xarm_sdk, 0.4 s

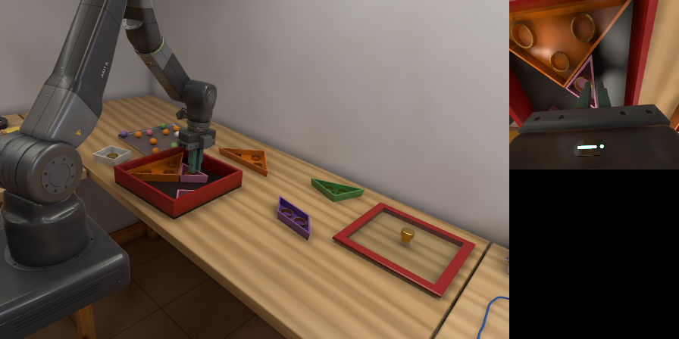R 507 93 36, -10 -2 -99, 99 8 -10, 11. Base. Camera -121 -704 538, 67 59 -44, 69 -72 9
arm.set_servo_cartesian([506.6, 92.9, 36.4, -174.3, 0.8, 94.6])
arm.set_gripper_position(88)
base.move(0.0, 0.0, 0.0)

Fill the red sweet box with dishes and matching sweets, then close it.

arm.set_servo_cartesian([513.1, 84.5, 86.6, -174.8, 1.0, 94.1])
arm.set_gripper_position(258)
base.move(0.0, -0.1, 0.0)
